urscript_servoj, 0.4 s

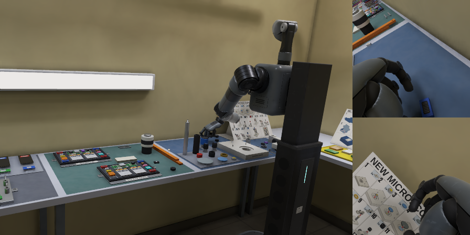R joints 18 43 12 113 49 -95 3, 561 -386 325, 0 0 -100, 98 22 0, 16, tips 17 24 108, 26 69 109, 6 44 75, -13 40 67. L joints 47 -3 -63 51 14 -99 150, 583 -3 31, 20 -6 -98, -8 -100 4, 24, tips 17 -18 108, 26 -74 109, 6 -44 75, -13 -40 67. Torso joints 699. Base. Camera -945 1305 588, 81 -55 -21, -54 -84 8
servoj([0.3126, 0.7507, 0.2031, 1.9794, 0.8624, -1.6514, 0.0482]) # right
rq_move(213) # right
set_thumb([0.017, 0.024, 0.108]) # right
set_index([0.026, 0.069, 0.109]) # right
set_middle([0.006, 0.044, 0.075]) # right
set_ring([-0.013, 0.040, 0.067]) # right
servoj([0.8158, -0.0484, -1.1065, 0.8921, 0.2392, -1.7299, 2.6172]) # left
rq_move(191) # left
set_thumb([0.017, -0.018, 0.108]) # left
set_index([0.026, -0.074, 0.109]) # left
set_middle([0.006, -0.044, 0.075]) # left
set_ring([-0.013, -0.040, 0.067]) # left
set_torso([0.699])
set_base([0.000, 0.000, 0.0000])

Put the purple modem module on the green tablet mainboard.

servoj([0.3131, 0.7514, 0.2038, 1.9832, 0.8628, -1.6544, 0.0506]) # right
servoj([0.9021, -0.1025, -1.2253, 0.6936, 0.3832, -1.5925, 2.6337]) # left
rq_move(190) # left
set_ring([-0.013, -0.040, 0.066]) # left
